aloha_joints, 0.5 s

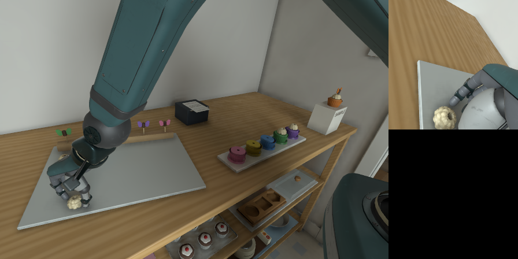R joints -7 43 108 -8 0, 632 86 844, 0 0 -100, 99 12 0, 27, tips 15 18 124, 15 76 125, 6 44 74. Torso joints 636. Base. Camera 268 265 1213, 36 -81 -47, -90 -44 7
[-0.122, 0.747, 1.884, -0.136, -0.001, 0.28, 0.015, 0.018, 0.124, 0.015, 0.076, 0.125, 0.006, 0.044, 0.074, 0.636, 0.000, 0.000, 0.000]

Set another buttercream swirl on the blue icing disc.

[-0.123, 0.750, 1.884, -0.140, 0.000, 0.25, 0.015, 0.021, 0.124, 0.015, 0.073, 0.125, 0.006, 0.044, 0.074, 0.636, 0.000, 0.000, 0.000]
